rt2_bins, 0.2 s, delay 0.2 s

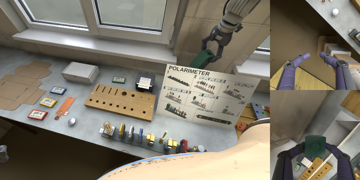R 410 -541 303, 17 -13 -98, -98 8 -18, 46, tips 0 -31 146, 0 31 146. L 275 329 262, -1 0 -100, 11 -99 0, 26, tips 0 21 146, 0 -21 146. Base. Head -22 52. Camera 87 -29 650, 57 -23 -79, -37 -93 0

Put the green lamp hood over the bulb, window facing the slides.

0 132 159 150 136 126 92 193 128 128 128 128 128 128 128 128 128 128 128 128 203 128 128 128 128 128 128 128 128 128 128 128
